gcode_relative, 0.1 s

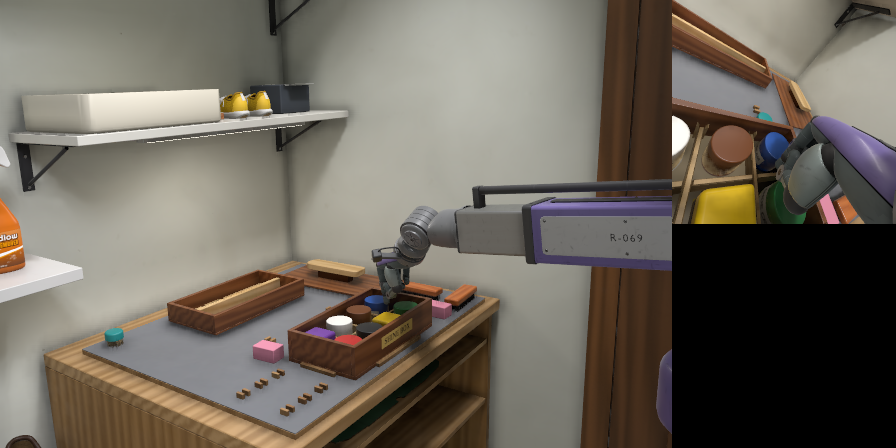R 765 20 73, 10 -4 -99, 92 -38 11, 0, tips 21 45 80, 18 50 119, 6 37 88, -9 32 79, -19 32 71. Base. Camera -132 931 535, 74 -63 -22, -66 -75 -3

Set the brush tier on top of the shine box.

G91 G1 X0.2 Y0.0 Z8.1
